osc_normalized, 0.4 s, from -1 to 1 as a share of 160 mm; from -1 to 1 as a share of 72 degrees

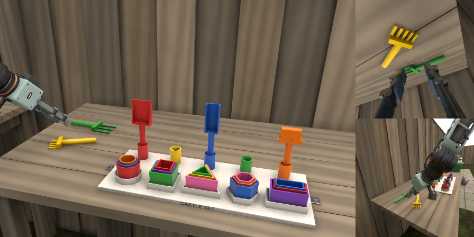R 603 167 837, 65 -24 -72, 34 94 0, 40. Base. Camera -133 -392 1202, 89 24 -39, 26 -97 1

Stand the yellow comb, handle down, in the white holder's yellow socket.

[0.010, 0.026, -0.061, -0.005, -0.011, 0.062, 0.42, 0.000, 0.000, 0.000]
